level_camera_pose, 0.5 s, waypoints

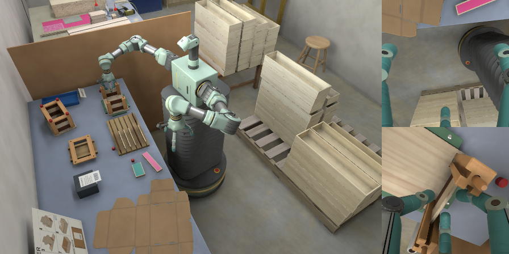R -616 1361 1739, -3 100 -3, -41 1 91, 37, tips 0 -26 146, 23 13 146, -23 13 146. L -72 1125 1020, 0 100 0, -76 0 65, 142, tips 0 82 147, 71 -41 147, -71 -41 147. Base. Camera 1444, 0 72 70, 100 0 0
R346840685497600497459501591037t500500500i500500500m500500500 L482781505500600500424500565142t500500500i500500500m500500500 B500500500

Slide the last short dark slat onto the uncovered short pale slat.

R350820681497600497477502597037m501501500
